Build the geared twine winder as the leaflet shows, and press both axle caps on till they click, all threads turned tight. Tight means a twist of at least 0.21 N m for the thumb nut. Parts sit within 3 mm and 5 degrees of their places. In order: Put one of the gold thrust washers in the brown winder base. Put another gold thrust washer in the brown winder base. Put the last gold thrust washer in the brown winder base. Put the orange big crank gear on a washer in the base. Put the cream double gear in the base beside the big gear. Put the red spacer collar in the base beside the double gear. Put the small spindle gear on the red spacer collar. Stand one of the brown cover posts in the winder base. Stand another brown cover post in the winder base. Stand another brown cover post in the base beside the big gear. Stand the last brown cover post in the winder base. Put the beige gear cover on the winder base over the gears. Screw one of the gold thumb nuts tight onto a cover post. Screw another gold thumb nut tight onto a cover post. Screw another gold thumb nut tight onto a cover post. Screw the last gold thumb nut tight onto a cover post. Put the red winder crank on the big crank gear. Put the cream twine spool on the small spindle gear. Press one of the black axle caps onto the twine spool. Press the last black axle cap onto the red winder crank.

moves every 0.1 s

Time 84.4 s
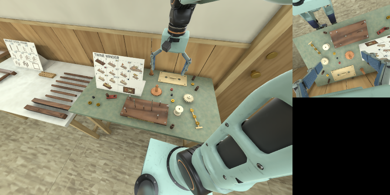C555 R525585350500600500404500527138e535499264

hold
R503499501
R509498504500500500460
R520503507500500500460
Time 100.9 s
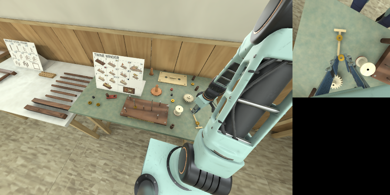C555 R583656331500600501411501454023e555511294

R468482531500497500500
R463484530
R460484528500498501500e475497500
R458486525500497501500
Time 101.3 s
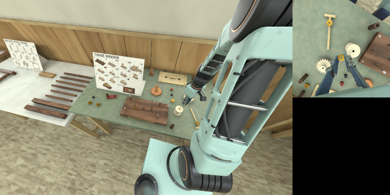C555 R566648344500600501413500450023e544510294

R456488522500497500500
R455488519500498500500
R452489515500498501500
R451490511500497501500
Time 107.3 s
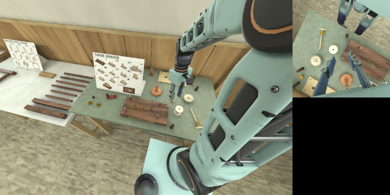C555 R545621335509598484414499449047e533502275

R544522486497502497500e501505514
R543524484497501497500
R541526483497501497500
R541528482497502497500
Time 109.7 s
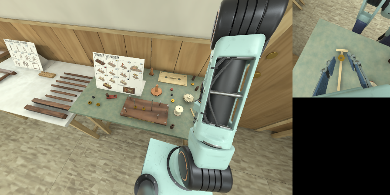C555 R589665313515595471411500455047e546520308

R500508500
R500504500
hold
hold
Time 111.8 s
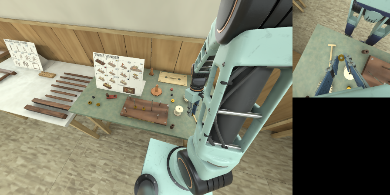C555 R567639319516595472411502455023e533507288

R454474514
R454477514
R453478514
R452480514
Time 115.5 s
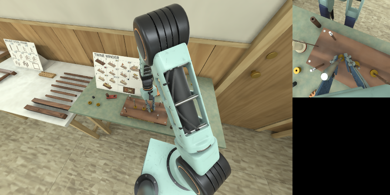C555 R507662337514595471410500455023e505525305

hold
R500500500500500500512
hold
hold
hold
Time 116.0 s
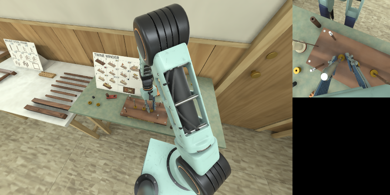C555 R507662337514595471410500455035e505525305

R500499500
R500493500
R500485500
R500472500
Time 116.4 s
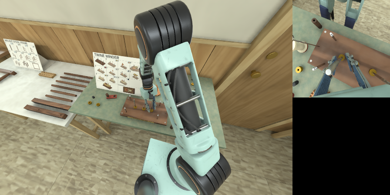C555 R507658337514595471410500455035e506523303

R500460500
R500453500
R500451500
R500452500
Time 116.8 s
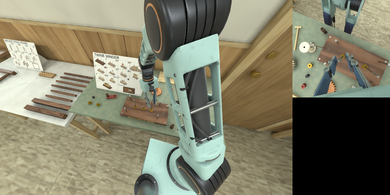C555 R507639337514595472410500455035e512514293

R501456500499500500509
R502465505500500501500
R503475513502500501500
R507487527504501502500e501501502
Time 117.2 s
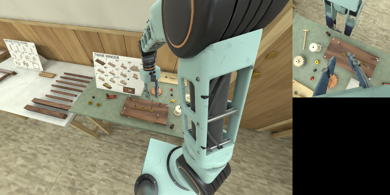C555 R508623339513596474411499455044e517509286

R510498539506501503500
R512507546507501503500
R513512548508501504500
R513516547509501504500
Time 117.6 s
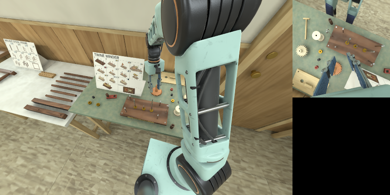C555 R513625358507598483410499457044e517513294

R513519545509502504500
R512522544509501504500
R511524542509501503500
R509523535508501503500
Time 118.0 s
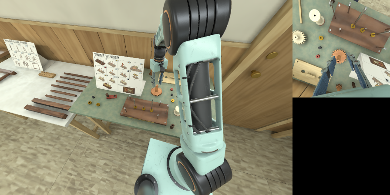C555 R518634377502600494409499458044e519520305

R506520526507501503500
R504515516
R501511507
R500506502
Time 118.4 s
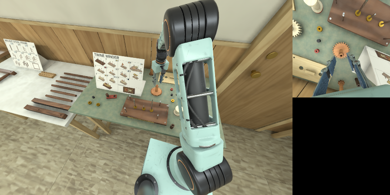C555 R520641385499600500409499459044e520524311

hold
R500500500
hold
R500501500500499500500
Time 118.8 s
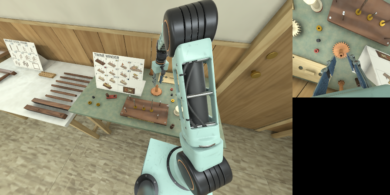C555 R520641385499600500409499459044e520524311

R500502500500495500500
R500505500500490500500
R500508500500485499500
R500509499500482499500
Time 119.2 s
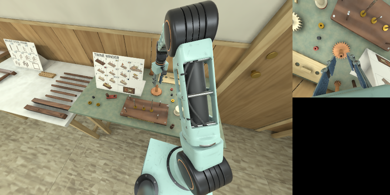C555 R520643385500600500415500447044e521525312

R500509500500482500500e501503504
R500510500500483500500
R500517500500489500500
R500522500
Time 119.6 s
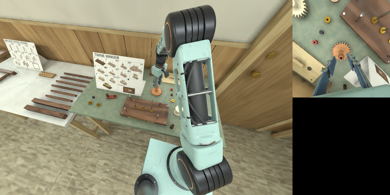C555 R520649385500600500430500428044e522527314

R500519500
R500513500
hold
R500502500
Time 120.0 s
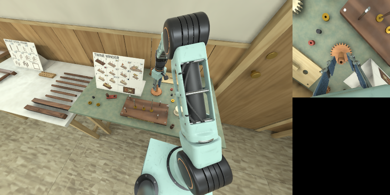C555 R520655385500600500430500428044e522530316

hold
R500500500500500500460
R500500500500500500460
R500500500500500500460
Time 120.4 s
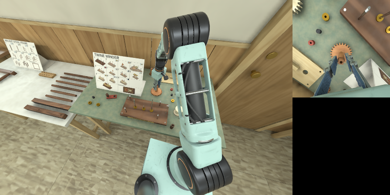C555 R520655385500600500430500428026e522530316

R500500500500500500468
hold
hold
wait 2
R500493500
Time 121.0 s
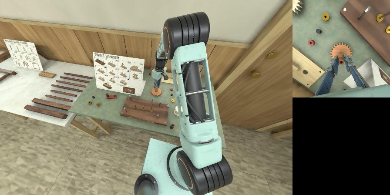C555 R520655385500600500430500428021e522530316

R499485499500501500500
R494475494500505500500
R487467487500509500500
R479464480500511500500
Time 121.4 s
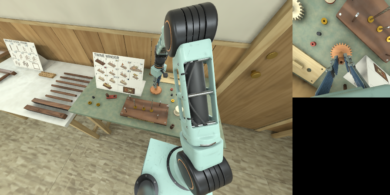C555 R517645382499600501425500434021e521524310

R474467475500513500500
R471471473499513500500
R470473471499513500500
R469475470499513500500
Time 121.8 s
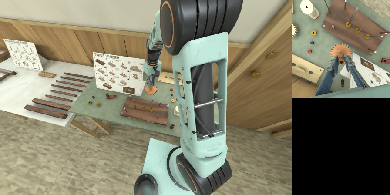C555 R505632371500600501414500450021e517514296

R468477469499513500500
R468479469499513500500
R467481469499513500500
R466483468499513500500
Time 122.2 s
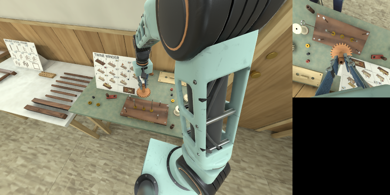C555 R491622357500600501405500468021e514508284

R468485469500513500500
R472490472500510500500e495494480
R477495478499507500500
R484501486499504500500
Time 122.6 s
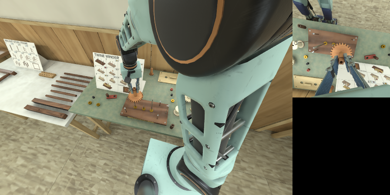C555 R479618345500600501402501483021e513506276

R492504493
R497504497
R499503499
R500502500
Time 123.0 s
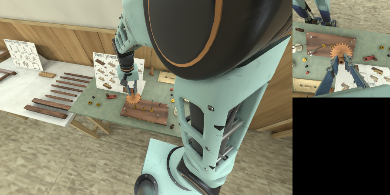C555 R476619343500600500401500484021e512506275

hold
hold
R500503500500500501500
R501505500
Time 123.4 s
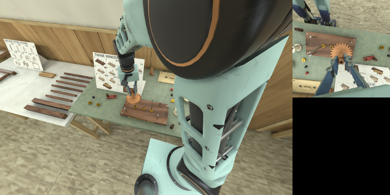C555 R476621343500600500401500484021e512506275

R501507500500500501500
R501508500
R501510500
R500513500
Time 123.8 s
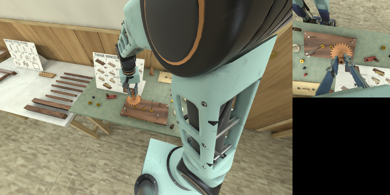C555 R477625343499600500401499484021e511506277

R499522500
R499532500
R500537500
R500537500
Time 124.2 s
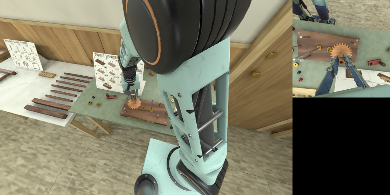C555 R477639343499600500401499484021e506510282

R501532500
R500525500
R500516500
R500510500
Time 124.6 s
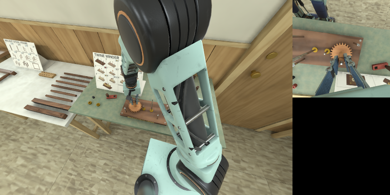C555 R477649343499600500401499484021e503515287

hold
hold
R500502500500500500511
hold
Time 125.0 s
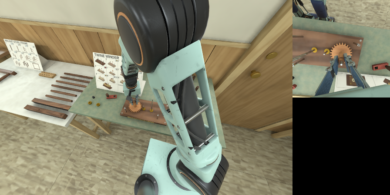C555 R477649343499600500401499484026e502515288

hold
hold
R500498500
R500492500
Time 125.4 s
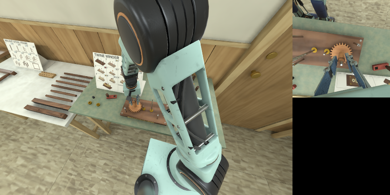C555 R477649343499600500401499484033e502515288

R500484500
R500474499
R501467500
R506470501
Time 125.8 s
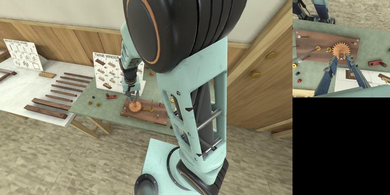C555 R477637343499600501401499484033e506511283

R513477503499500500513
R527485506
R541491509500501500500
R549496509e515495499
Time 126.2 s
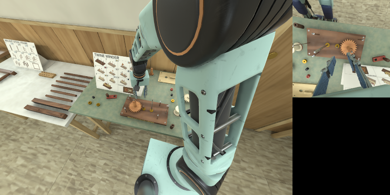C555 R491631346498600500401498485046e514507280

R550500510500501499500e513497501
R550503510500502499500e513499505
R552504510
R552504510500501500500
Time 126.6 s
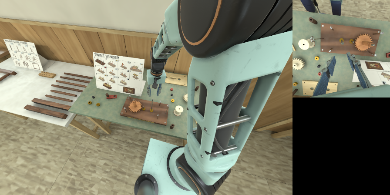C555 R513632350498600500401498487046e520506282

R552506510500501499500
R551508510500502499500
R550508510
R551508511500501499500
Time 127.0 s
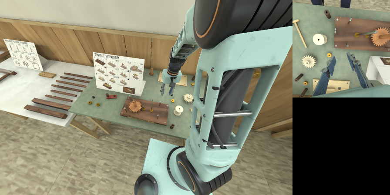C555 R536635355499600500401499489046e526507288

R552509511500501499500
R551511510500502499500
R549512510
R550512510501501499500
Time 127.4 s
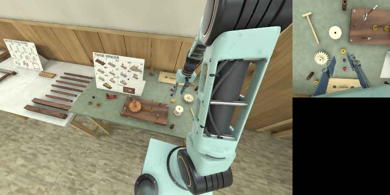C555 R558640359499600500400499490046e533512297

R549513510e517514521
R549516509501502500500e518516523
R547518509e521518522
R538518508500501499500e520517518
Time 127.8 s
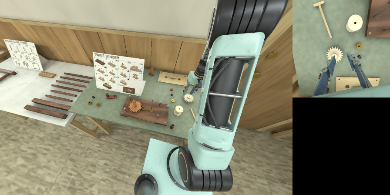C555 R579647363499600500400499493046e542519307

R528517506e516515515
R517515504e510510511
R509511502e505506507
R503506501
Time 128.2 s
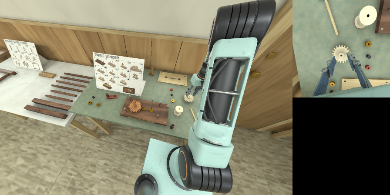C555 R586653365499600500400499493046e548524312

hold
hold
hold
R499503500
R499508500501500500500
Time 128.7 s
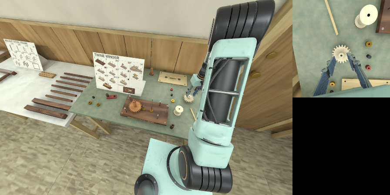C555 R586654365500600500400500493046e548525313

R499513500
R500515500
R500513499
R500508500
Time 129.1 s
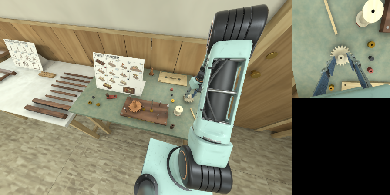C555 R586660365500600501400500493046e549527315

R499504500
R500502500
hold
hold
R500500500500500500460
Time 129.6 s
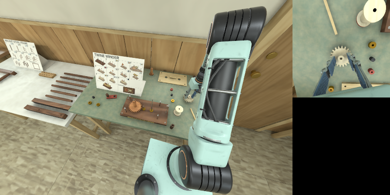C555 R586661365500600501400500493046e549528315

R500500500500500500460
R500500500500500500460
R500500500500500500462
hold
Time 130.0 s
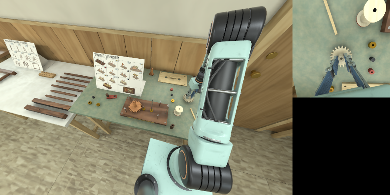C555 R586661365500600501400500493023e549528315

hold
hold
hold
R499494500
R497487501
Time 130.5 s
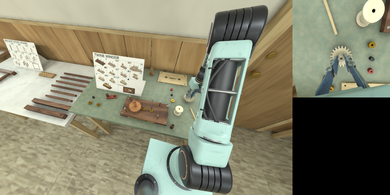C555 R585659365500600501400500493023e549527315

R488482506500499500500
R476480512500498500500
R464480515500496499500
R457482515499495500500
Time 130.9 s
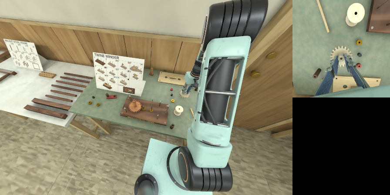C555 R573651370500600501401500488023e543523312

R452484513500495500500
R450486510500495500500e474493491
R450486505500494500500e475493490
R449487501500494501500e478492488
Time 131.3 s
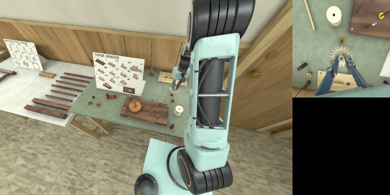C555 R551644373500600501402501480023e532520308

R448488497500495501500
R449489493500495501500
R450490488500494500500
R451490484499494500500
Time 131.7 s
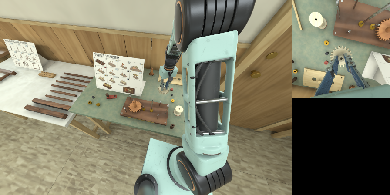C555 R529640369500600501404501472023e523516301

R452491479499495500500
R454493476500495501500
R456495471500495501500
R459496467499495500500
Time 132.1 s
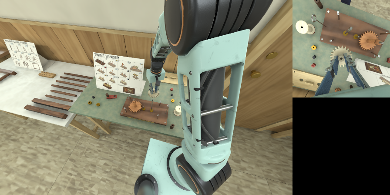C555 R509637358500600501406500465023e518511291

R462498465499494500500
R466500464499495501500
R472503466499496501500
R479506471
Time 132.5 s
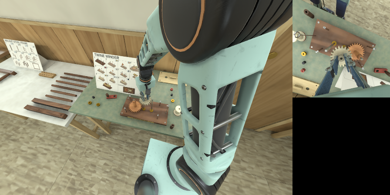C555 R495637343499600501409500458023e515507282

R487508482500499500500
R494508491
R498506496
R499503499
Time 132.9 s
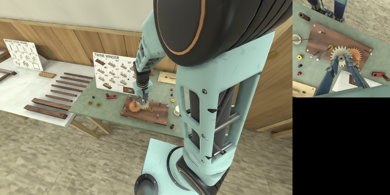C555 R493640339500600501409500458023e514507281

R500501500e496502500
R501501501
hold
hold
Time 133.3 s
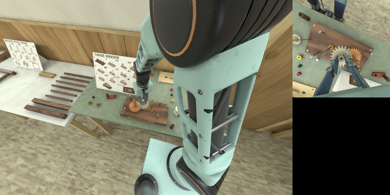C555 R493641339499600501409500458023e513507281

hold
hold
R500502500
R501504500500499500500
R501506500
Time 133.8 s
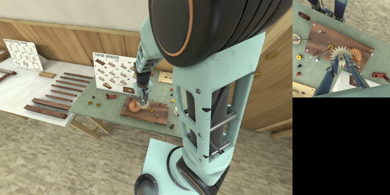C555 R493642339500600501410500457023e513508281

R501508500
R501510500
R500511500
R500515500
